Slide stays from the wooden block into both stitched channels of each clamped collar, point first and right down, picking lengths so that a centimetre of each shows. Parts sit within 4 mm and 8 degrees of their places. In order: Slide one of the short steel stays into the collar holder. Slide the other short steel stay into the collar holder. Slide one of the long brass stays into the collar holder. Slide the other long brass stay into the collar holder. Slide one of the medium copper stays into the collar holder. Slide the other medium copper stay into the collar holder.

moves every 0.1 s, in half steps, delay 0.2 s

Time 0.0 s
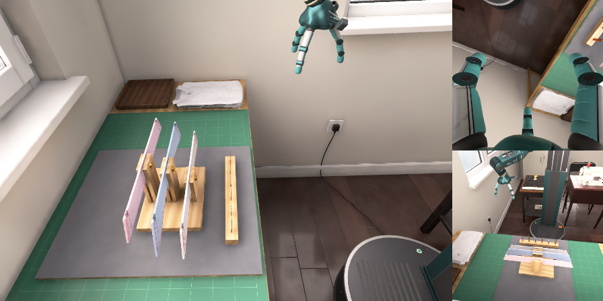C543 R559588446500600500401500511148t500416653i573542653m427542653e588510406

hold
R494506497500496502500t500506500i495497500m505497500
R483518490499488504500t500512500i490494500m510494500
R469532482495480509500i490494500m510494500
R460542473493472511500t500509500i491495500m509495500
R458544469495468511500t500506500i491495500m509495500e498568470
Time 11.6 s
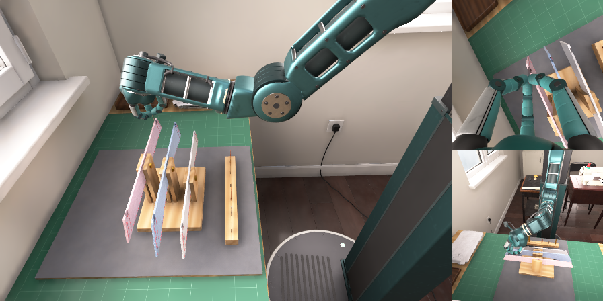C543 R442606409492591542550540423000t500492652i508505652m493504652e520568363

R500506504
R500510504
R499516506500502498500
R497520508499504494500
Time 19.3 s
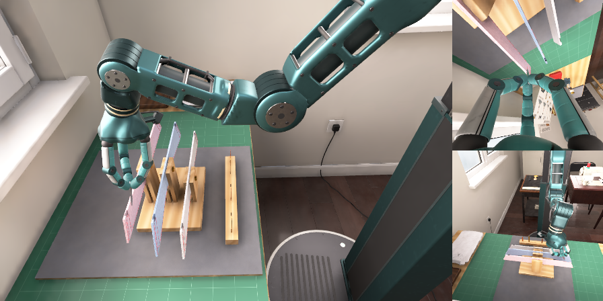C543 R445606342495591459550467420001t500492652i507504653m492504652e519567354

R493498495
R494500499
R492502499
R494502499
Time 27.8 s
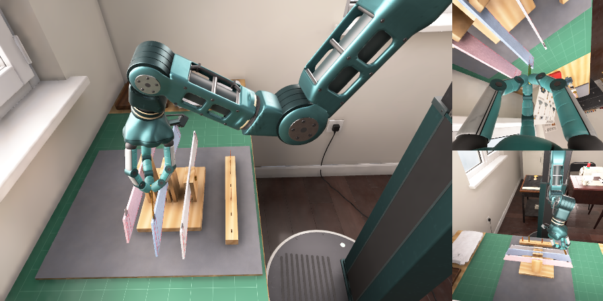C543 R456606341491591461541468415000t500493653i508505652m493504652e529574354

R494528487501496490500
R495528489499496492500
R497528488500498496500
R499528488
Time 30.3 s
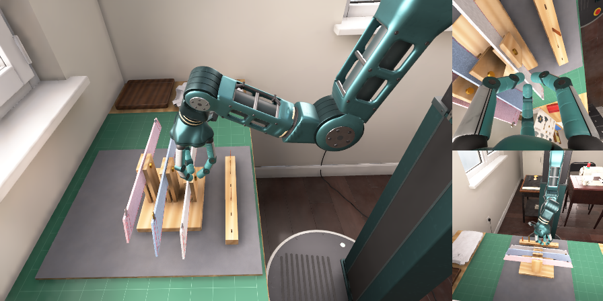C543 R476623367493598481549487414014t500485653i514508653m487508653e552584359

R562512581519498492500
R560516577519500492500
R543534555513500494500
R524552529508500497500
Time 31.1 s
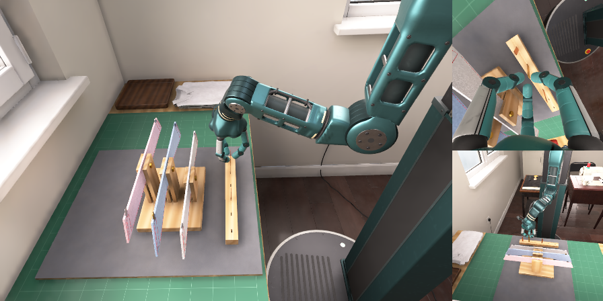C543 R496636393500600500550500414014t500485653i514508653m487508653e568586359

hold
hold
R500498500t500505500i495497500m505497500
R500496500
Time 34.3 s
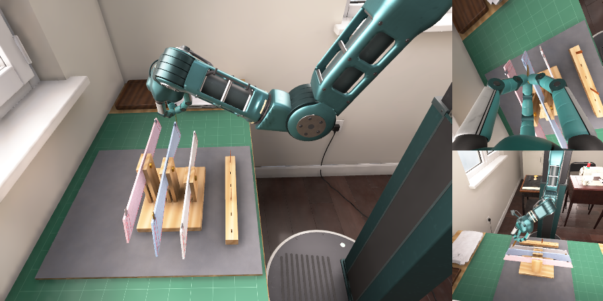C543 R460602404491591541552539424000t500492652i508505652m493504652e536578361

R491504505
R492502501500500500500
R492500499
R492500499
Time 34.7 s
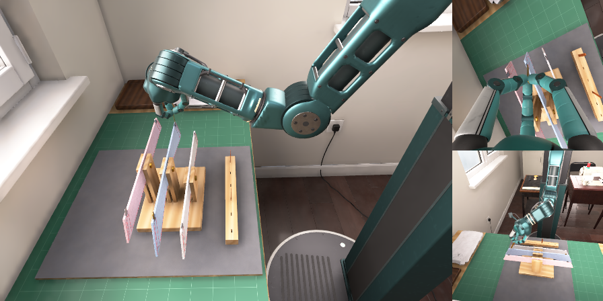C543 R457604406492591541554538425000t500492652i508505652m493504652e534577362

R496502500
R498504502
R500508504
R500510504
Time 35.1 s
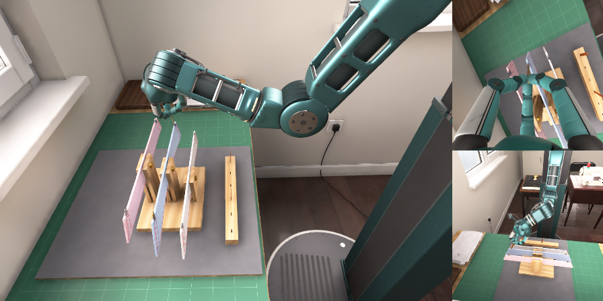C543 R456604406493591541554538425000t500492652i508505652m493504652e533576362

R499516506500502496500t500504498i493495495m506497496
R497520508499504494500
R493524511501504492500
R494526513501504490500
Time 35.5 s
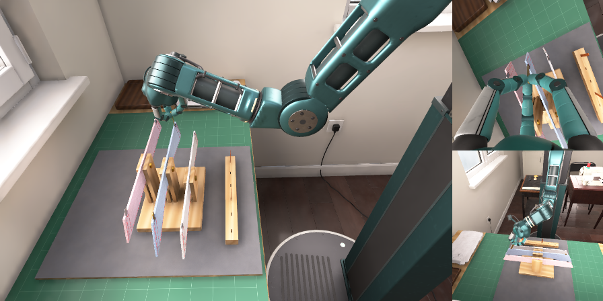C543 R456607407495591541554537424000t500492652i508505652m493504652e533576362

R495530513
R495530513500502496500
R497530512
R499526512
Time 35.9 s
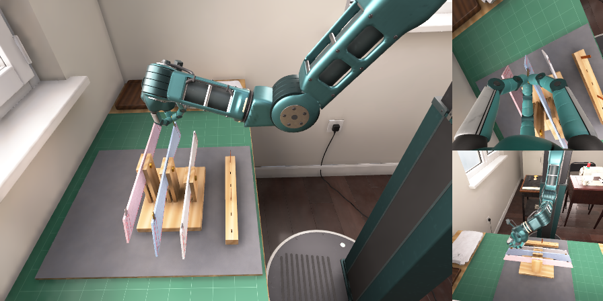C543 R455613410501591541554534423000t500492652i508505652m493504652e529574363

R501520510
R501514506
hold
hold
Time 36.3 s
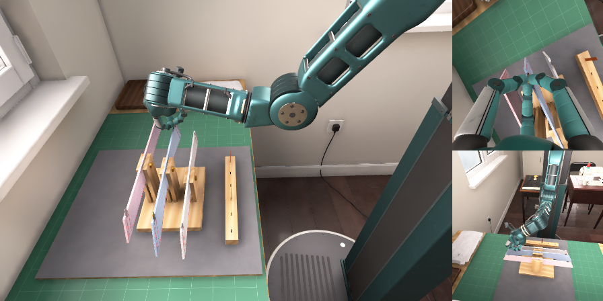C543 R455618412501591541554534423000t500492652i508505652m493504652e529574364

hold
Rt500502499i497497498m503498498
R500498500t500501500i499500500m501500500
R500496500t500499500i501500500m499500500
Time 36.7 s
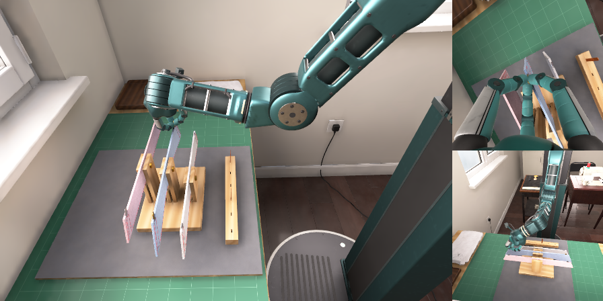C543 R455618412501591541554534423001t500492652i508505652m493504652e529574364

R500494498t500498500i501501500m499501500
R501480492t500497499i502501499m498501499
R508470485498500500500t500497500i502501500m497502500
R536490483488500503500t500497500i503502500m497502500
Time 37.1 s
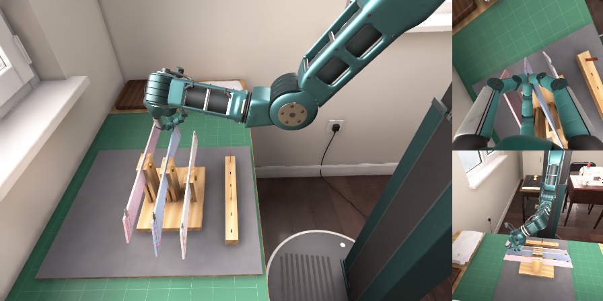C543 R455617412501591541554534423004t500490652i509505652m491505652e529574364

R569518488479500507500t500497501m497502501
R590538493473502509500
R594544495471502510500m498501500
R594546497470502506500t500499500
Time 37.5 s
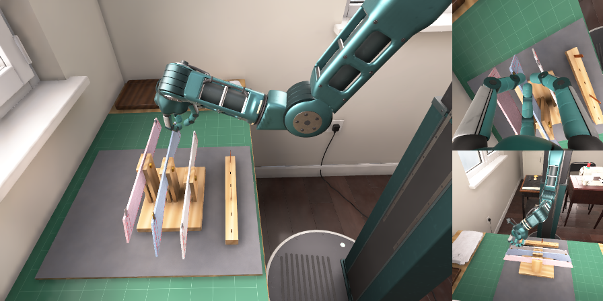C543 R465617408498595531553528420011t500486652i512507652m488507652e537578364

R594542497472502499500
R594540495473502493500
R590542495476502489500
R562550496485500490500i501500500
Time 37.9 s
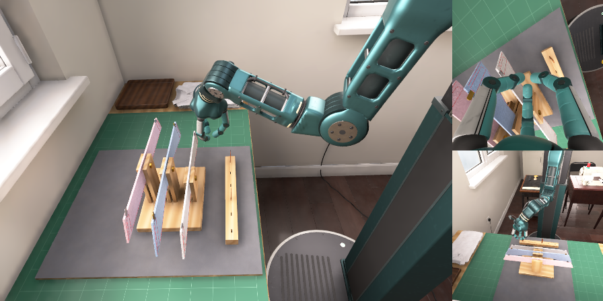C543 R485627406495599510551512415013t500485652i513507652m487508652e556584363

R530560498491500493500
R508556499
R502544500
R500524500
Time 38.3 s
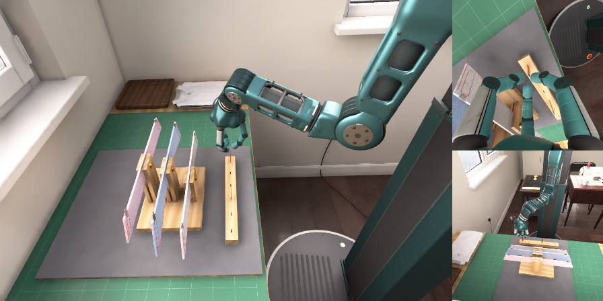C543 R496638405500600500551499414014t500485652i513508652m487508652e564586361

hold
hold
hold
Rt500505500i496498500m504498500
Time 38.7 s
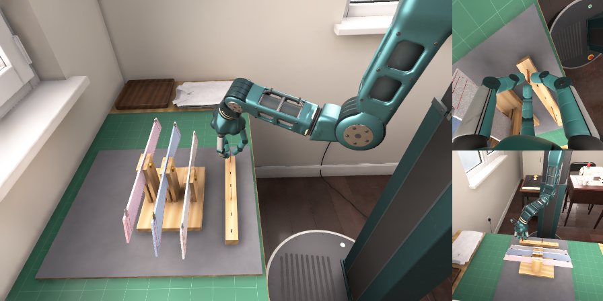C543 R496642405501600500550500414014t500485652i513508652m487508652e564586361

hold
hold
Rt500505500i496498500m504498500
Ri496498500m504498500
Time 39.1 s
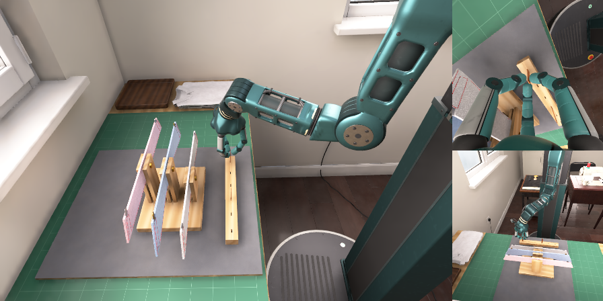C543 R496642405500600500550500414007t500489652i511506652m490506652e564586361

Rt500505500i496498500m504498500
Rt500501499i498499499m501499499
Rt500504497i494497496m505497496
Rt500506496i492496495m507496495
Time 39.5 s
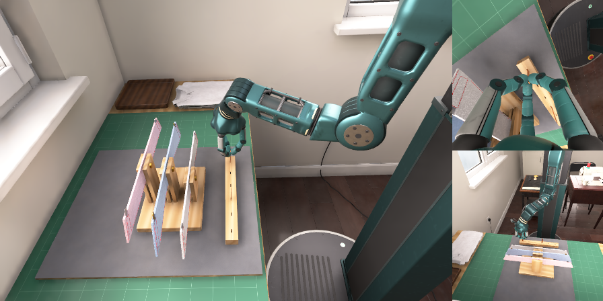C543 R496642405500600500550500414002t500492653i509505653m492505653e565586361

Rt500506497
R500490500
R500472500
R494456501504500502500
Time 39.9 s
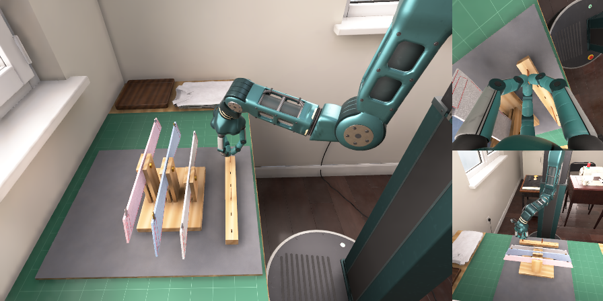C543 R496642405501600500550500414000t500493652i508505652m492504652e565586361

R486444500508500501500
R471440497515500504500
R455446495523498505500
R445452495529498507500
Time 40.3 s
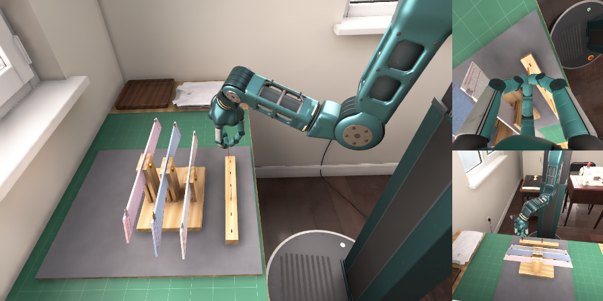C543 R494632405500600504550504414000t500493652i508505652m492504652e564586361

R441452495531498508500
R443454495529498509500
R449458494527500507500
R457466497523500505500
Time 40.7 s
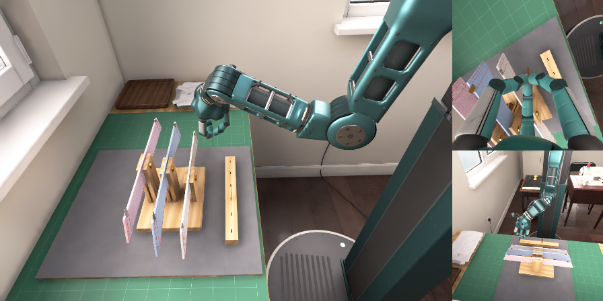C543 R482621405494597525551525417000t500493652i508505652m492504652e558585361

R468474498517498504500
R482486498510498503500
R492494499
hold
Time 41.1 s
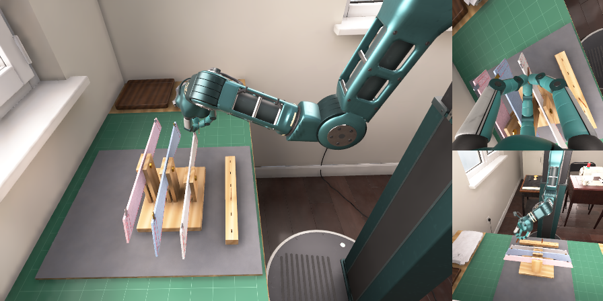C543 R474615405491591540550538423000t500493652i508505652m492504652e552584360

hold
hold
R493506507503496496500
R487512512507492491500
R485512512507494491500
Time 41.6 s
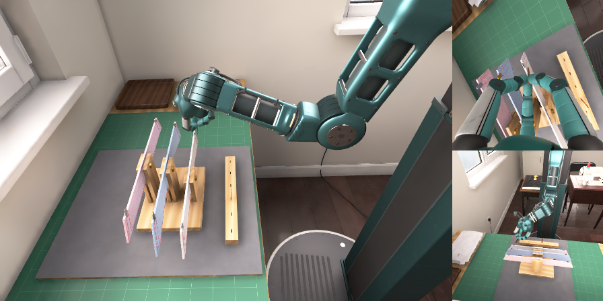C543 R474614405491591540550539423000t500493652i508505652m492504652e552584360

R487508510
R491502505500500498500
R494502501m505497497
R494500499
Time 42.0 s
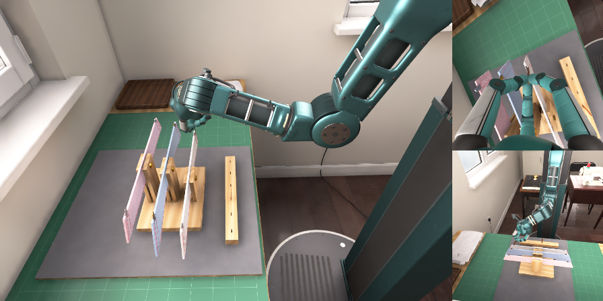C543 R471616407494590544555539427000t500493652i508505652m492504652e549583360

R492500501
R494502501
R498504502
R500506502
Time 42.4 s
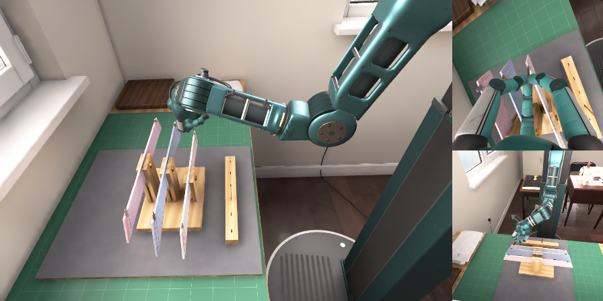C543 R470617408494590543555539426000t500493652i508505652m492504652e547582361

R500510504
R499516506500500498500
R497520508501502494500
R495524511501504492500
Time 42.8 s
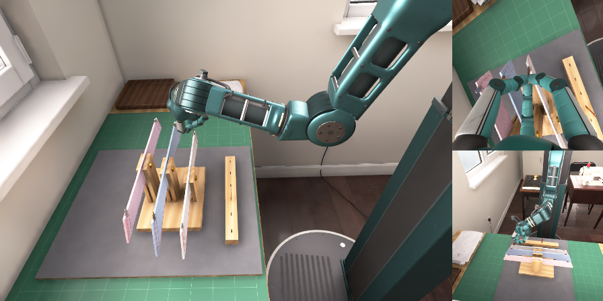C543 R469618408494590543555539426000t500493652i508505652m492504652e547582361

R495528511501506490500
R495528513
R497526512500502496500
R499520510
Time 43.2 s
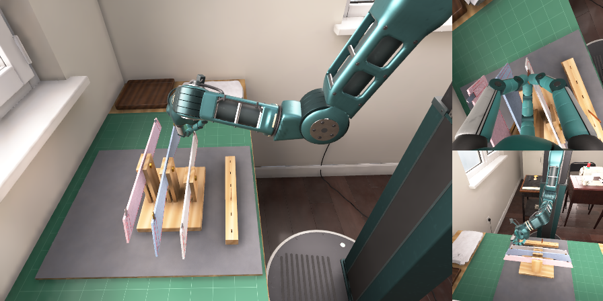C543 R469623410501590544556536425000t500493652i508505652m492504652e543581362

R499512506
R500506502
hold
hold
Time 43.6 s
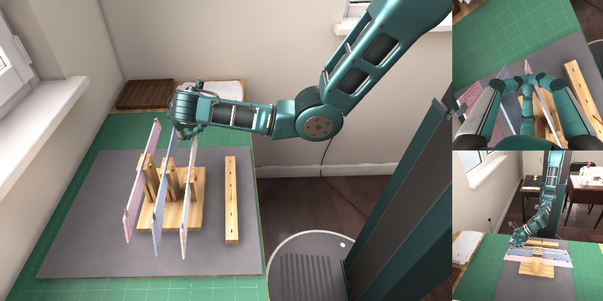C543 R468627412503590543556535424000t500493652i508505652m492504652e542580363

hold
Rt500502499i496498498m503498499
R500498498t500501500i499500500m501500500
R500496498t500499500i501501500m499500500
R500494498t500498500i501501500m499501500
